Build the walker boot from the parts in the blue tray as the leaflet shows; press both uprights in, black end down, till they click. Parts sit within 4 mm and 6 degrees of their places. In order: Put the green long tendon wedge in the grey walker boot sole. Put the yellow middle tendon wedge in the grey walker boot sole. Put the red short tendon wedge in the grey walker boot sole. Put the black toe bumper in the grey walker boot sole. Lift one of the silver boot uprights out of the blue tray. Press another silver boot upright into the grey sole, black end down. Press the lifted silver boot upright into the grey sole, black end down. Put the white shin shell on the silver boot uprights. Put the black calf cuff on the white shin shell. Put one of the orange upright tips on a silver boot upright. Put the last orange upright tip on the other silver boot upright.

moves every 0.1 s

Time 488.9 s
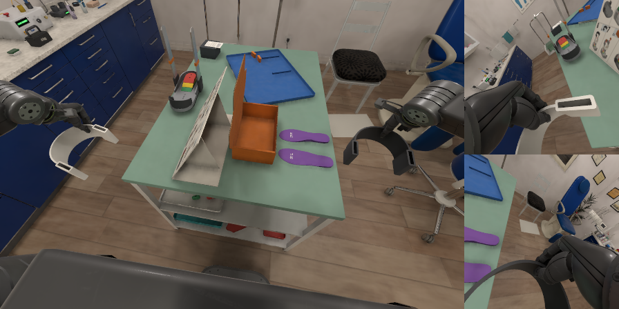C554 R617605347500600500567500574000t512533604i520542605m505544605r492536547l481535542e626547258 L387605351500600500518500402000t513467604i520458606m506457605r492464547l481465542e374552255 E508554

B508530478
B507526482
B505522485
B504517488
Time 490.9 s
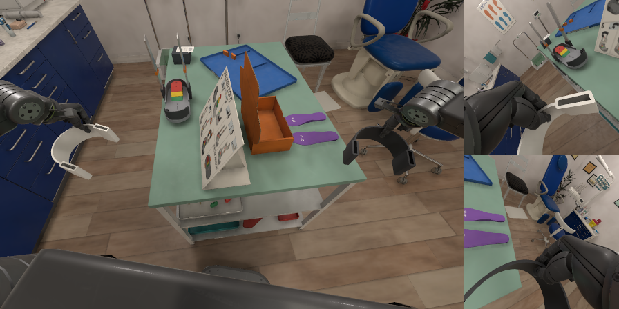C554 R617605347500600500567500574000t513533604i520542605m506544605r492536547l481535542e625547259 L387605351500600500518500402000t514468604i520457606m506457605r492464547l481465542e373553255 E508554

B483567457
B483567457
B483565457
B483563458
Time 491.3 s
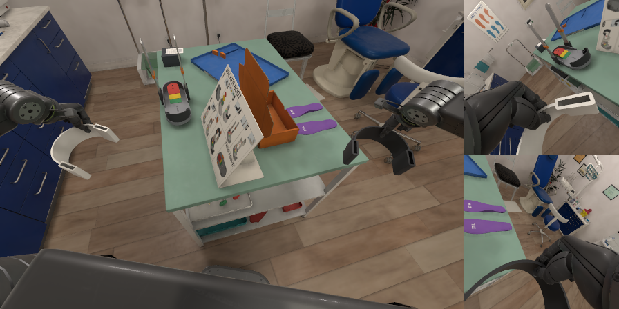C554 R617605347500600500567500574000t513533604i520542605m506544605r492536547l481535542e625547258 L387605351500600500518500402000t513468604i520457606m505457605r492464547l481465542e374553255 E508554

B484561460
B485558463
B486553465
B487548468
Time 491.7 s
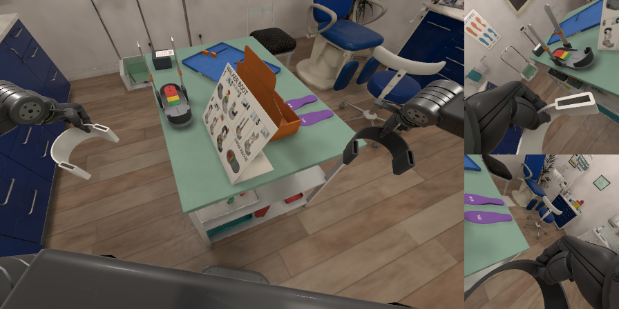C554 R617605347500600500567500574000t513533604i520542605m506544605r492536547l481535542e626547258 L387605351500600500518500402000t513468604i520457606m505457605r492464547l481465542e374552255 E508554

B489543472
B490537476
B492530480
B493523485
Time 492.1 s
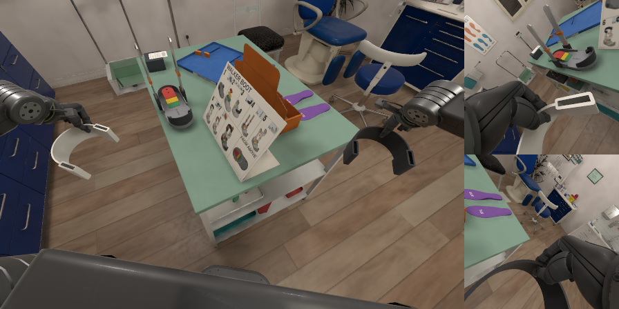C554 R617605347500600500567500574000t513533604i520542605m506544605r492536547l481535542e626547258 L388605351500600500518500402000t513468604i520457606m505457605r492464547l481465542e374552255 E508554

B495516489
B497509494
B499504498
B500503498
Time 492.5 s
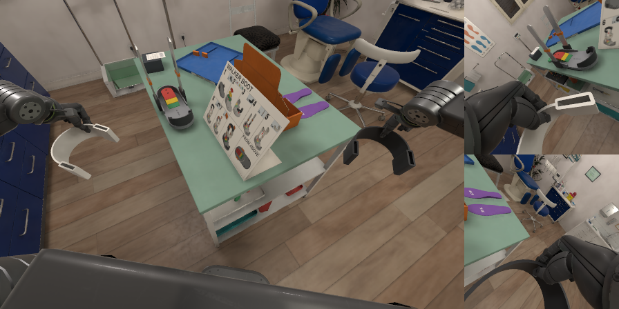C554 R617605347500600500567500574000t513533604i520542605m506544605r492536547l481535542e626547258 L388605351500600500518500402000t513468604i520457606m505457605r492464547l481465542e374553255 E508554

B500506495
B499511492
B498515490
B498519488
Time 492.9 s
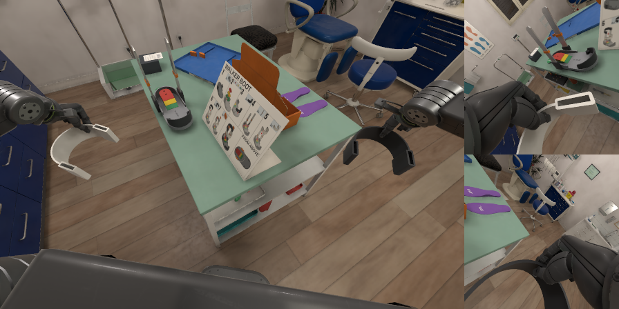C554 R616605347500600500567500574000t513533604i520542605m506544605r492536547l481535542e624547258 L387605351500600500518500402000t513468604i520457606m505457605r492464547l481465542e373553254 E508554

B497522485
B497526482
B497530479
B497533477
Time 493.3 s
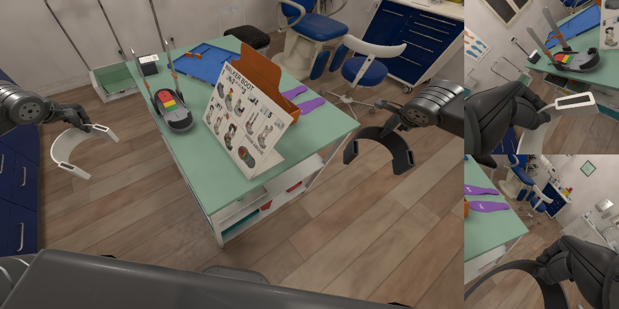C554 R616605347500600500567500574000t513533604i520542605m506544605r492536547l481535542e625547258 L387605351500600500518500402000t513468604i520457606m505457605r492464547l481465542e373553255 E508554

B496536475
B496540473
B496543471
B495546468
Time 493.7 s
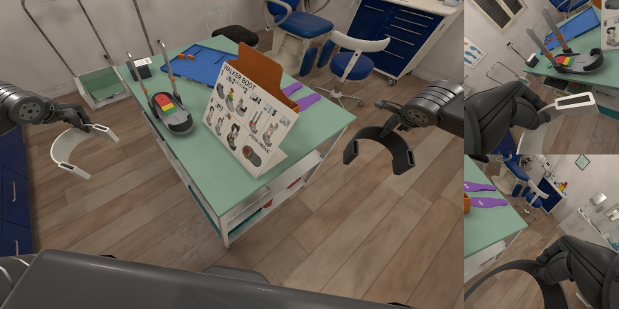C554 R617605347500600500567500574000t513533604i520542605m506544605r492536547l481535542e625547258 L387605351500600500518500402000t513468604i520457606m505457605r492464547l481465542e373553255 E508554

B495549466
B495552464
B495554463
B495556461
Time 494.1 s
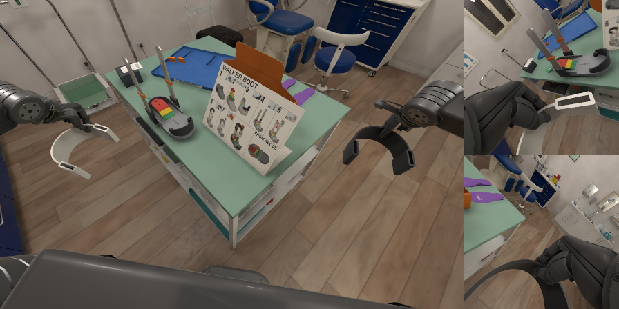C554 R617605347500600500567500574000t513533604i520542605m506544605r492536547l481535542e625547258 L387605351500600500518500402000t513468604i520457606m505457605r492464547l481465542e373553255 E508554

B495559460
B495561458
B494563457
B494564456
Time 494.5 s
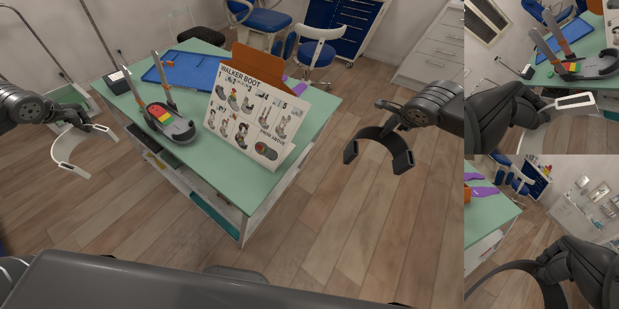C554 R617605347500600500567500574000t513533604i520542605m506544605r492536547l481535542e625547258 L387605351500600500518500402000t513468604i520457606m505457605r492464547l481465542e373553255 E508554

Lt505464478m498514492 B494566455
B495567453
B495568453
B494569452
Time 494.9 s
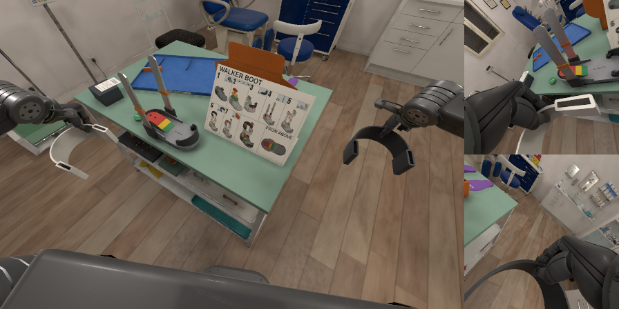C554 R617605347500600500567500574000t513533604i520542605m506544605r492536547l481535542e625547259 L387605351500600500518500402000t512467604i520458606m506457605r492464547l481465542e373553255 E508554

B494570452
B494570452
B494570452
B494570452
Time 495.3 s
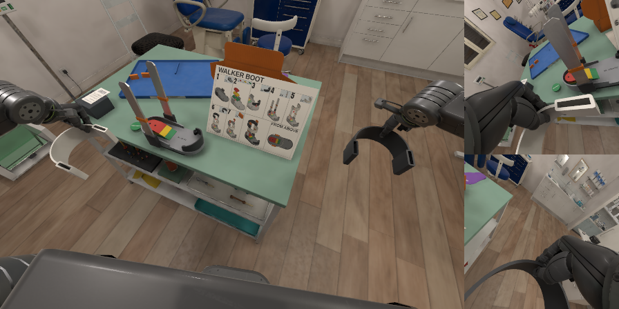C554 R617605347500600500567500574000t513533604i520542605m506544605r492536547l481535542e625547258 L387605351500600500518500402000t512467604i520458606m506457605r492464547l481465542e374553255 E508554

B495570452
B495570452
B494569452
B494568453
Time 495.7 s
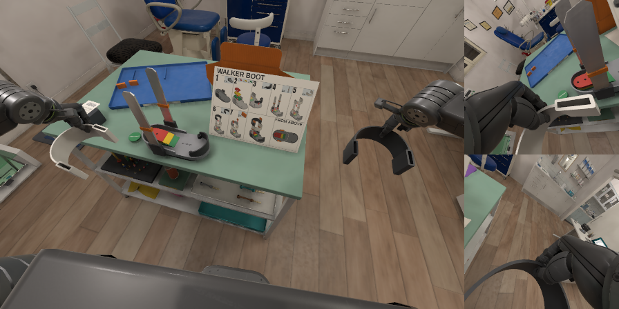C554 R617605347500600500567500574000t513533604i520542605m506544605r492536547l481535542e625547258 L387605351500600500518500402000t512467604i520458606m506457605r492464547l481465542e374552255 E508554

B494567454
B494566455
B494564456
B495562457
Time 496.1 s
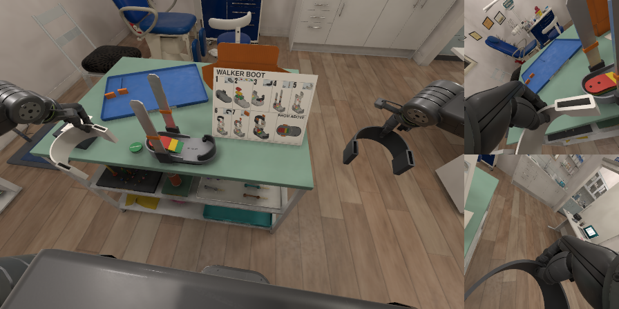C554 R617605347500600500567500574000t513533604i520542605m506544605r492536547l481535542e625547259 L387605351500600500518500402000t512467604i520458606m506457605r492464547l481465542e374553255 E508554

B495560458
B495558460
B495556462
Lt507464478i494518491m498515491 B495554463
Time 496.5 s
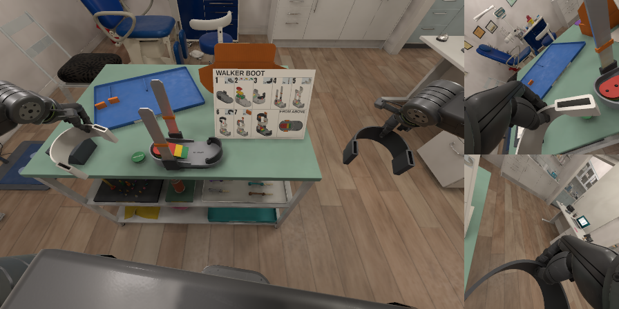C554 R617605347500600500567500574000t513533604i520542605m506544605r492536547l481535542e625547258 L387605351500600500518500402000t512467604i520458606m506457605r492464547l481465542e374553255 E508554

B495551465
B495548467
B496545469
B496542471
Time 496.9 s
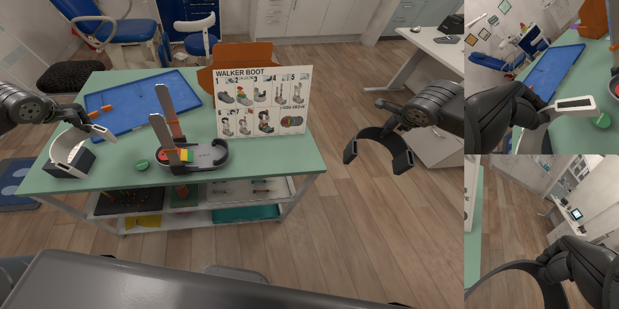C554 R617605347500600500567500574000t513533604i520542605m506544605r492536547l481535542e626547258 L387605351500600500518500402000t512467604i521458606m504457605r492464547l481465542e374553255 E508554

B496539473
B496535475
B497532478
B497529481
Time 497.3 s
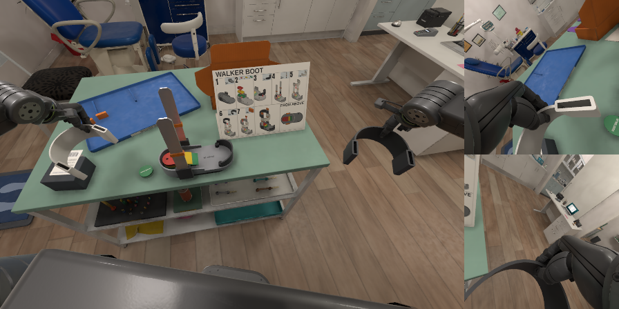C554 R617605347500600500567500574000t513533604i520542605m506544605r492536547l481535542e626547258 L387605351500600500518500402000t512467604i521458606m504457605r492464547l481465542e374553255 E508554

B497525483
B497521485
B498517488
Lt508464478i493518490 B499514491
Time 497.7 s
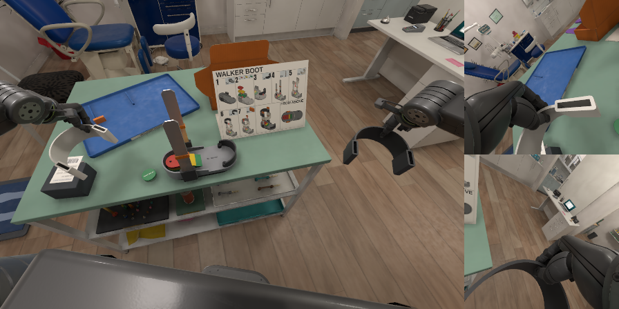C554 R617605347500600500567500574000t513533604i520542605m506544605r492536547l481535542e626547258 L387605351500600500518500402000t512467604i521458606m504457605r492464547l481465542e374553255 E508554

B499510493
B499506496
hold
hold
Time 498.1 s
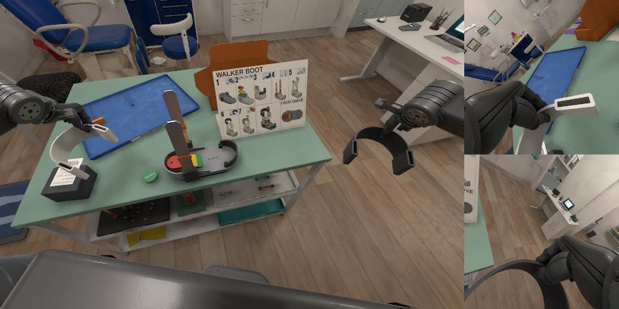C554 R617605347500600500567500574000t513533604i520542605m506544605r492536547l481535542e626547258 L387605351500600500518500402000t512467604i520458606m504457605r492464547l481465542e374553255 E508554

hold
hold
hold
hold
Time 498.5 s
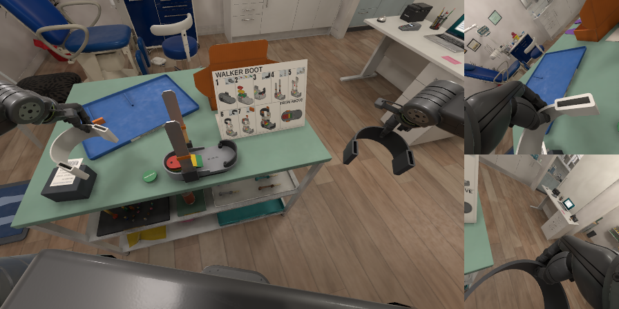C554 R617605347500600500567500574000t513533604i520542605m506544605r492536547l481535542e625547258 L387605351500600500518500402000t512467604i520458606m504457605r492464547l481465542e373553255 E508554

B500501499
B499506496
B497514491
B494524484
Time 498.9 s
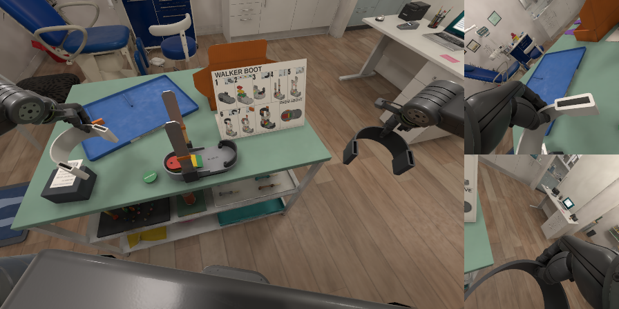C554 R616605347499600500567500574000t513533604i520542605m506544605r492536547l481535542e624547258 L387605351499600500518500402000t513467604i520458606m504457605r492464547l481465542e372553255 E508554

Li494520490 B492533477
B491542472
B489549468
B488555463
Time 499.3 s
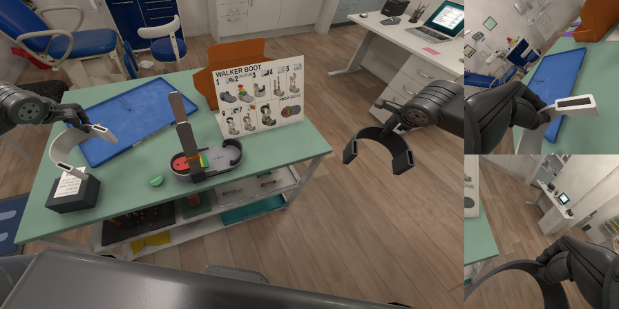C554 R616605347500600500567500574000t513533604i520542605m506544605r492536547l481535542e625547258 L387605351500600500518500402000t513468604i520458606m504457605r492464547l481465542e373553255 E508554

B488559460
B487562458
B487563457
B487563457
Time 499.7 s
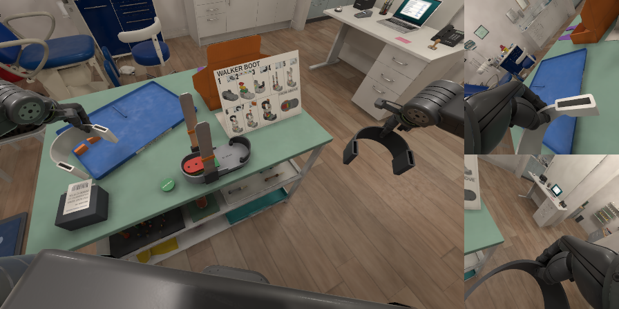C554 R617605347500600500567500574000t513533604i520542605m506544605r492536547l481535542e625547258 L387605351500600500518500402000t513468604i520458606m504457605r492464547l481465542e373553255 E508554

B487562459
B488559461
B489553464
B490547468
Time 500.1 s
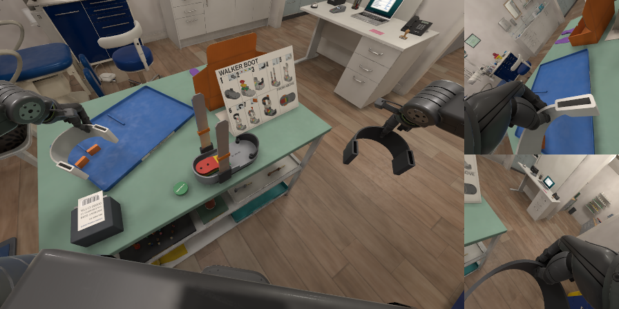C554 R617605347500600500567500574000t513533604i520542605m506544605r492536547l481535542e626547259 L388605351500600500518500402000t513468604i520458606m504457605r492464547l481465542e375553255 E508554

B491540473
B493532478
B495523485
B497513491
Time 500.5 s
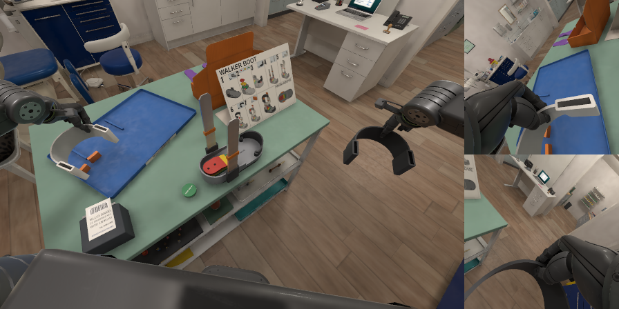C554 R617605347500600500567500574000t513533604i520542605m506544605r492536547l481535542e626547258 L388605351500600500518500402000t513468604i520458606m504457605r492464547l481465542e375552255 E508554

hold
Ri494480489
hold
hold
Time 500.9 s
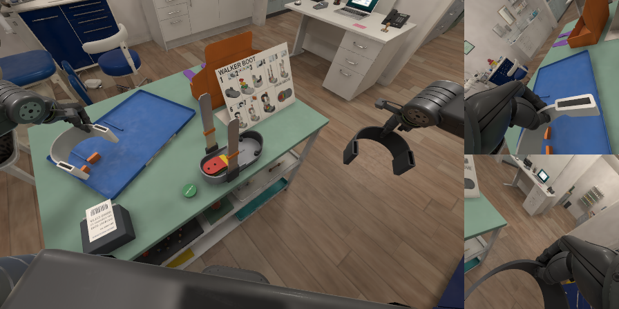C554 R617605347500600500567500574000t513533604i520542606m506544605r492536547l481535542e625547258 L387605351500600500518500402000t513468604i520458606m504457605r492464547l481465542e373552255 E508554

hold
L509493498500505500500
L522485499499511500500
L541473499499519500500
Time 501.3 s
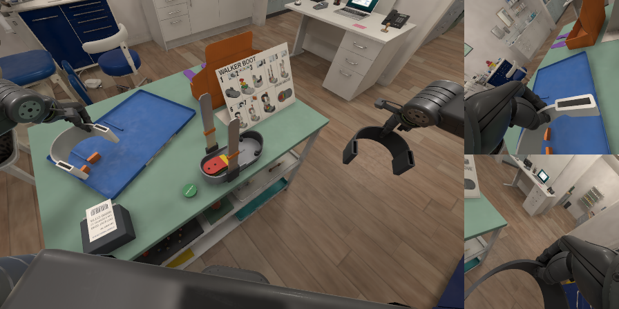C554 R617605347500600500567500574000t513533604i520542606m506544605r492536547l481535542e626547258 L390604351500600500514500401000t513468604i520458606m504457605r492464547l481465542e374552255 E508554

L554464499498525500500
L564458498498530500500
L569454498498532500500
L572453497498534500500
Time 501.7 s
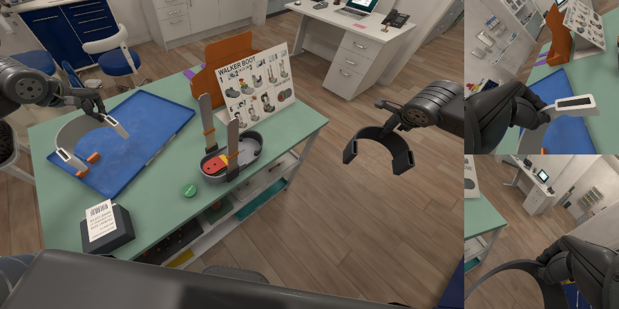C554 R617605347500600500567500574000t513533604i520542606m506544605r492536547l481535542e625547258 L408592351499600498485498401000t513468604i520458606m504457605r492464547l481465542e374550260 E508554

L573452497498535500500
L574453498498535501500
L575454498498535501500t506464478i494520489e519474544
L578458498498536501500
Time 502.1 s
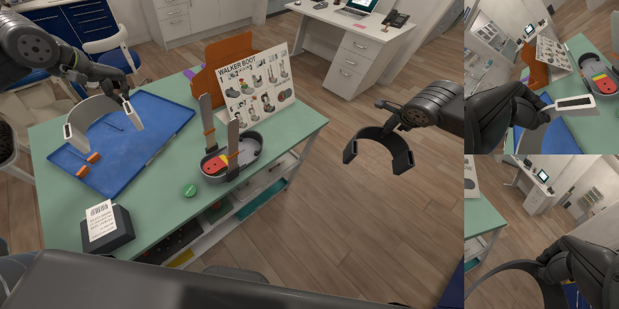C554 R617605347500600500567500574000t513533604i520542606m506544605r492536547l481535542e625547258 L431577351497600497449496414000t512468604i520458606m504457605r492464547l481465542e378545272 E508554

L580464497498537501500
L582471497498539501500
L584478497499540501500
L586485497499542501500e549480554
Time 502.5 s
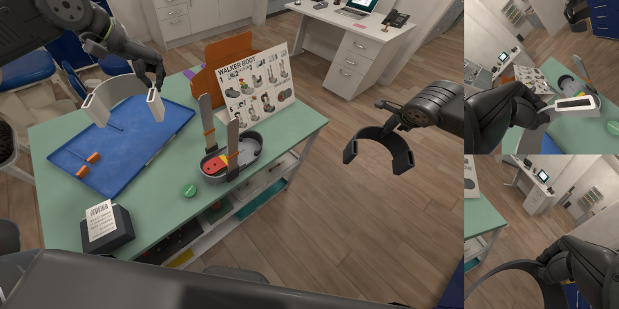C554 R617605347500600500567500574000t513533604i520542606m506544605r492536547l481535542e625547258 L456567351494600497419493442000t512468604i520458605m504457605r492464547l481465542e388537288 E508554

L587492496499542502500
L588496496499542502500
L588498496500541502500
L586499496500540501500e575492543
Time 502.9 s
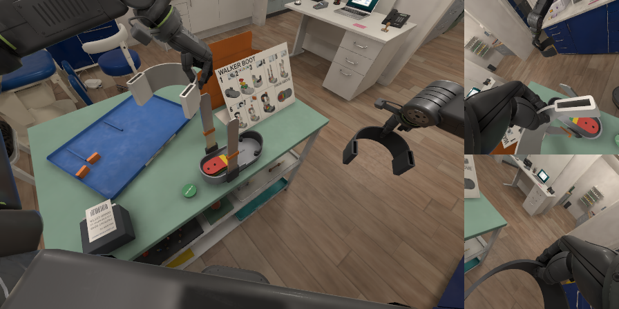C554 R617605347500600500567500574000t513533604i520542606m506544605r492536547l481535542e625547258 L483565351490600500402490484000t512468604i520458605m504457605r492464547l481465542e407532305 E508554

L580500496500538501500e578489535
L565502496501531501500e567489524
L549505496501523500500e552492515
L529511497501514500500e533498509
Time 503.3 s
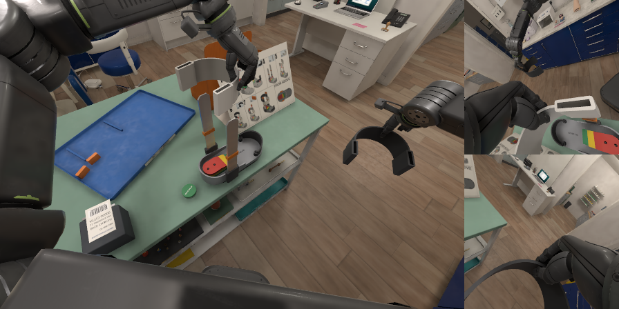C554 R616605347500600500567500574000t513533604i520542606m506544605r492536547l481535542e624547257 L506566350489599503403489521000t512468604i520458605m504457605r492464547l481465542e427529314 E508554

L513514498e517503505
L503512499
L500507499
L499503499501500500500
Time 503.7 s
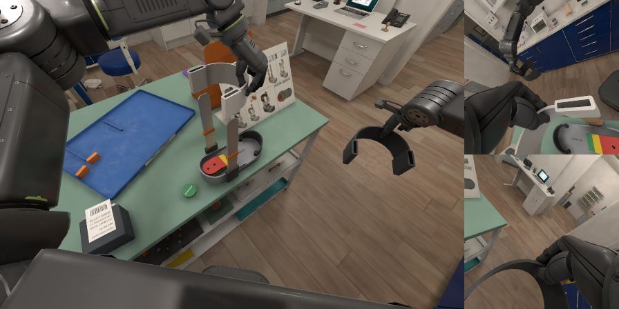C554 R616605347500600500567500574000t513533604i520542606m506544605r492536547l481535542e625547257 L510570350490599504404489526000t512468604i520458605m504457605r492464547l481465542e432529315 E508554

hold
hold
hold
hold
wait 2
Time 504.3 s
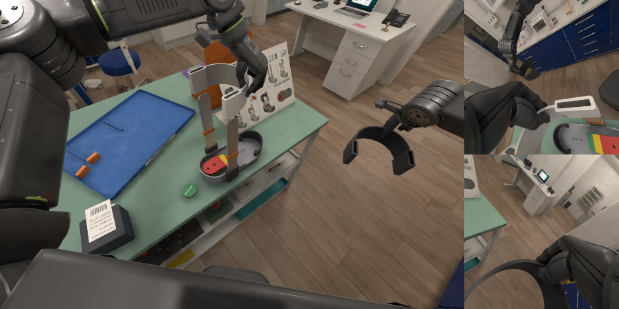C554 R616605347500600500567500574000t513533604i520542606m506544605r492536547l481535542e625547257 L510570350490599505404489526000t512468604i520458605m504457605r492464547l481465542e431530315 E508554

L496499498
hold
hold
hold
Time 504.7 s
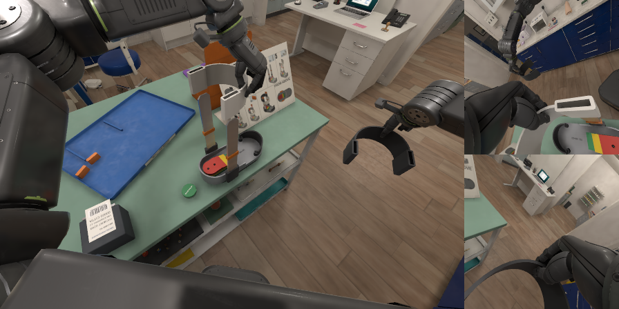C554 R616605347500600500567500574000t513533604i520542606m506544605r492536547l481535542e625547257 L509570350490599505404489526000t512468604i520458605m504457605r492464547l481465542e431530315 E508554

hold
hold
L501503498500503499500t508464478i494520489m499515490
L503507497501505497500
L503510497
